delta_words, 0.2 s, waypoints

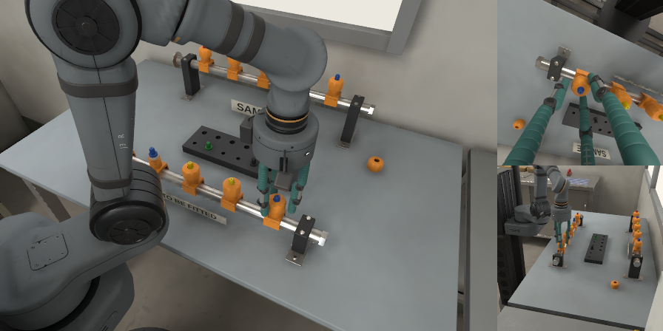R 58 492 386, 0 100 1, -80 0 -60, 46. Base. Camera 600, 0 71 70, 100 -1 0

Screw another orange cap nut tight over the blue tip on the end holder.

R right 0 tipaway 0 B500500500
